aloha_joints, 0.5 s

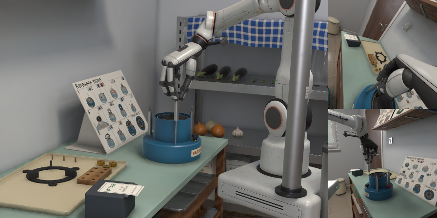R joints 13 -8 117 19 83 -119, 477 55 254, 2 4 -100, 38 92 5, 3, tips 21 54 176, 34 77 178, 8 78 177, -14 61 79, -31 60 72. Torso joints 457. Base. Camera -789 1433 607, 68 -70 -21, -72 -70 2
[0.228, -0.140, 2.039, 0.325, 1.440, -2.077, 0.02, 0.021, 0.054, 0.176, 0.034, 0.077, 0.178, 0.008, 0.078, 0.177, -0.014, 0.061, 0.079, -0.031, 0.060, 0.072, 0.457, 0.000, 0.000, 0.000]

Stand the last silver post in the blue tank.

[0.230, -0.122, 2.083, 0.362, 1.384, -2.103, 0.00, 0.022, 0.072, 0.170, 0.031, 0.068, 0.174, 0.008, 0.069, 0.173, -0.015, 0.061, 0.079, -0.030, 0.059, 0.073, 0.457, 0.000, 0.000, 0.000]
